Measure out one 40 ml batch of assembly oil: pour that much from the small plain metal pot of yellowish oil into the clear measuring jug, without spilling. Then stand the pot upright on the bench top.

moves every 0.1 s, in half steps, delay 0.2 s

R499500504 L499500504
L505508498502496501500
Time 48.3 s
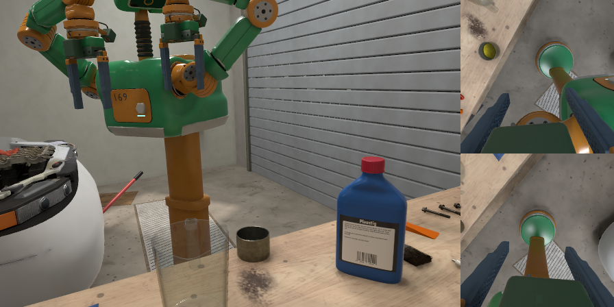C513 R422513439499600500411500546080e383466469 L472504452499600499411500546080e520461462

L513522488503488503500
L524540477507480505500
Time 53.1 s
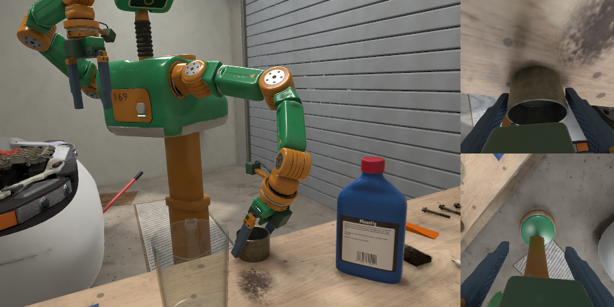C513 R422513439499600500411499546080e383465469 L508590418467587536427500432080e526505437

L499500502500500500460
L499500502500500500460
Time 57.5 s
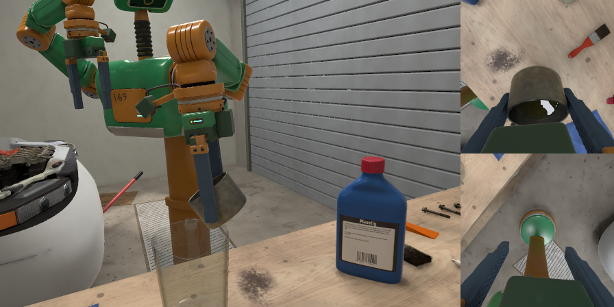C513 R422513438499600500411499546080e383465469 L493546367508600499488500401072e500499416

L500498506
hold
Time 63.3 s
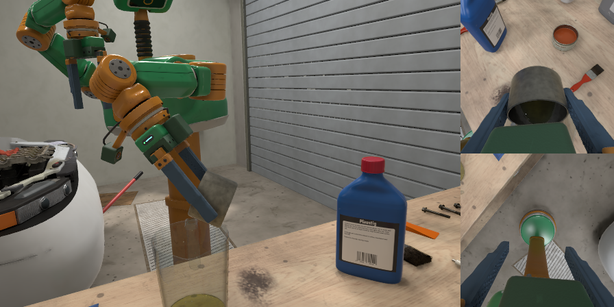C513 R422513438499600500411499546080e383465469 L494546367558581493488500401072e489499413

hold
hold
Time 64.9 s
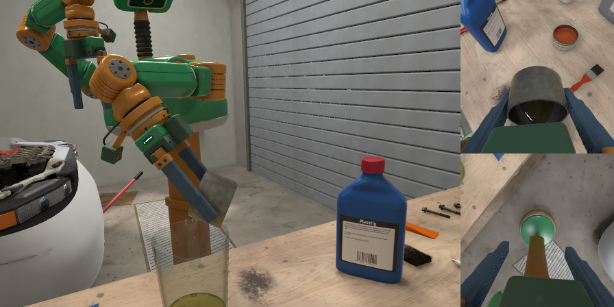C513 R422513438499600500411499546080e383465469 L494546367558581493488500401071e489499413

hold
hold
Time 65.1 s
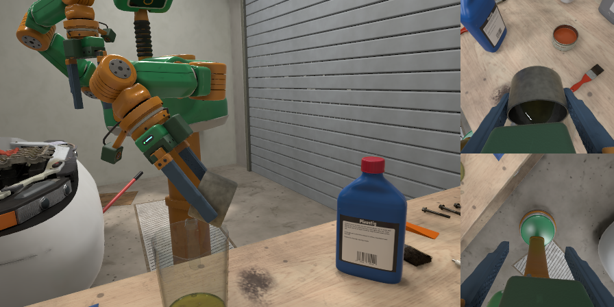C513 R422513438499600500411499546080e383465469 L494546367558581493488500401071e489499413

hold
hold
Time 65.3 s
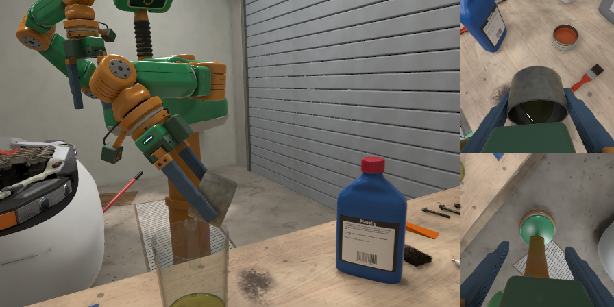C513 R422513438499600500411499546080e383465469 L494546367558581493488500401071e489499413

hold
hold
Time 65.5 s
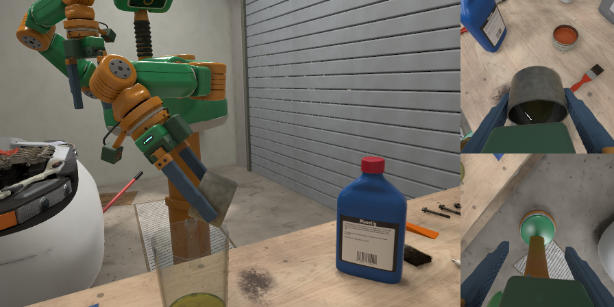C513 R422513438499600500411499546080e383465469 L494546367558581493488500401071e489499413

hold
hold
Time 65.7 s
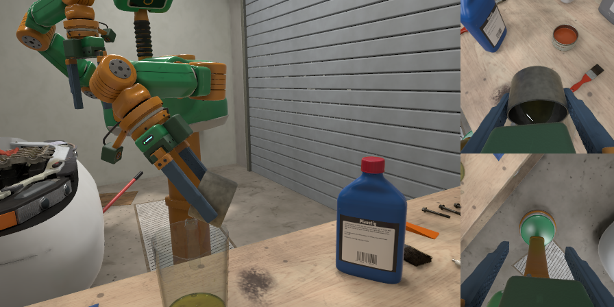C513 R422513438499600500411499546080e383465469 L494546367558581493488500401071e489499413

hold
hold
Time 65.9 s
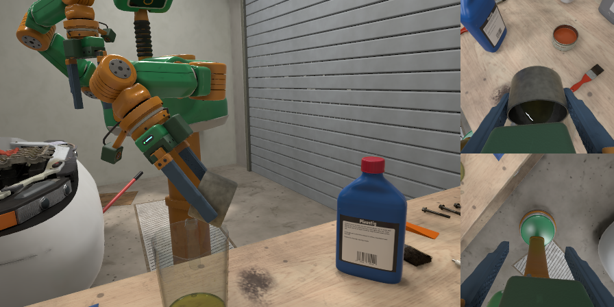C513 R422513438499600500411499546080e383465469 L494546367558581493488500401071e489499413

hold
hold
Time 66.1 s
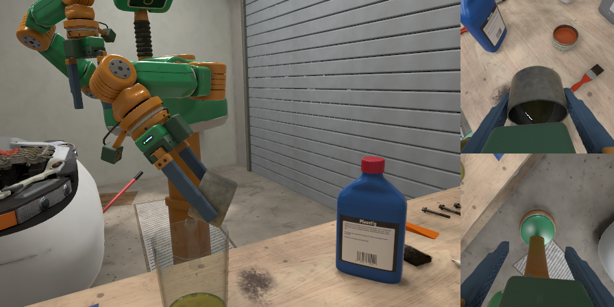C513 R422513438499600500411499546080e383465469 L494546367558581493488500401071e489499413

hold
hold
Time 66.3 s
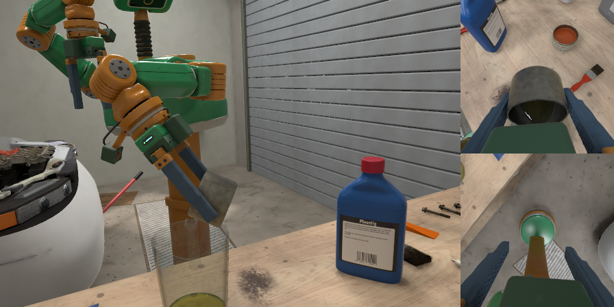C513 R422513438499600500411499546080e383465469 L494546367558581493488500401071e489499413

hold
hold
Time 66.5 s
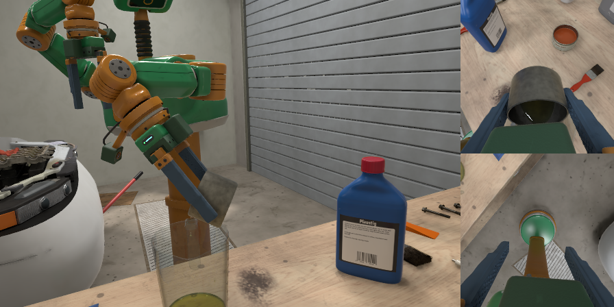C513 R422513438499600500411499546080e383465469 L494546367558581493488500401071e489499413

hold
hold
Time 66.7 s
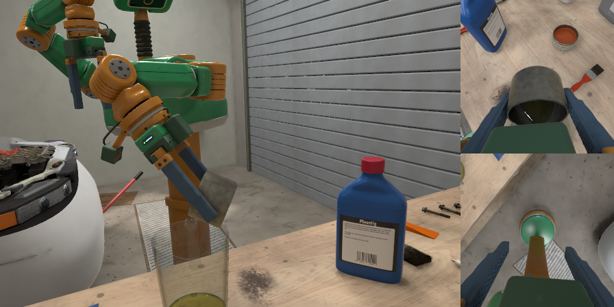C513 R422513438499600500411499546080e383465469 L494546367558581493488500401071e489499413

hold
hold
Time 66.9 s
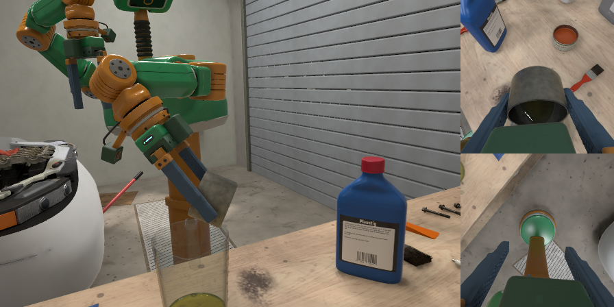C513 R422513438499600500411499546080e383465469 L494546367558581493488500401071e489499413

hold
hold
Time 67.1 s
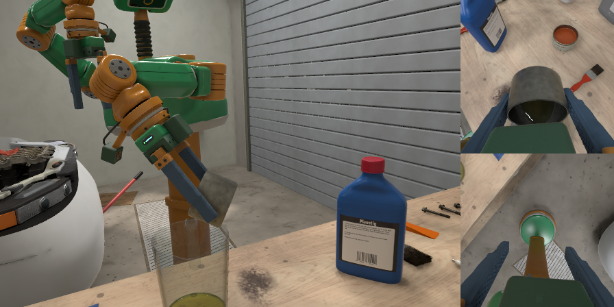C513 R422513438499600500411499546080e383465469 L494546367558581493488500401071e489499413

hold
hold
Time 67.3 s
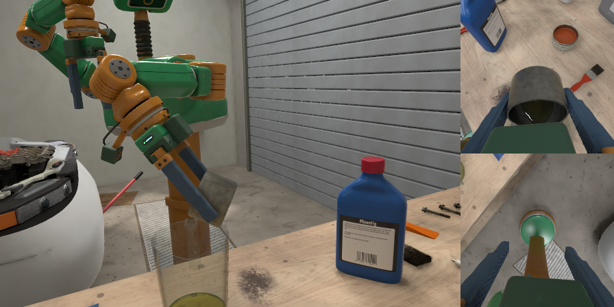C513 R422513438499600500411499546080e383465469 L494546367558581493488500401071e489499413

hold
hold
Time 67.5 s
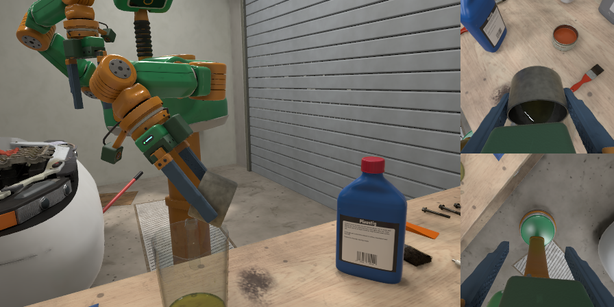C513 R422513438499600500411499546080e383465469 L494546367558581493488500401071e489499413

hold
hold
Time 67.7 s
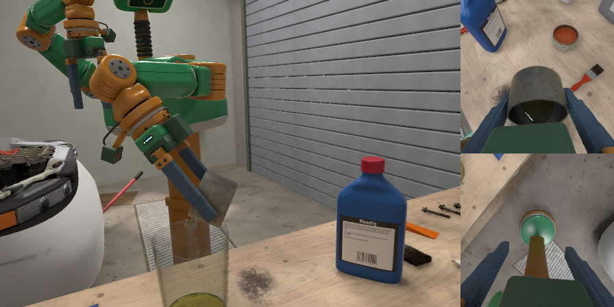C513 R422513438499600500411499546080e383465469 L494546367558581493488500401071e489499413

hold
hold
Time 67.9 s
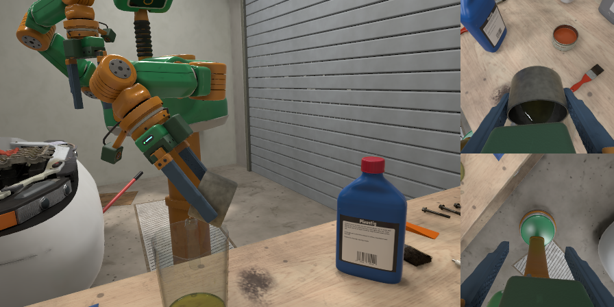C513 R422513438499600500411499546080e383465469 L494546367558581493488500401071e489499413

hold
hold
